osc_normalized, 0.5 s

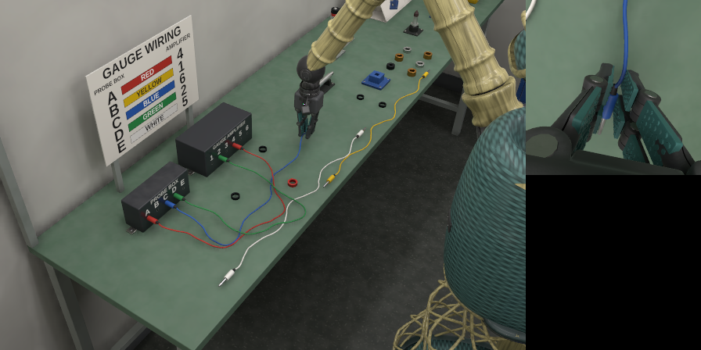R 616 -457 64, 1 -1 -100, 96 -29 1, 12. Base. Camera 454 1111 1226, 15 -74 -65, -98 -19 0

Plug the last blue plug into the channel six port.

[0.218, 0.076, 0.276, -0.235, -0.311, 0.585, 1.00, 0.000, 0.000, 0.000]
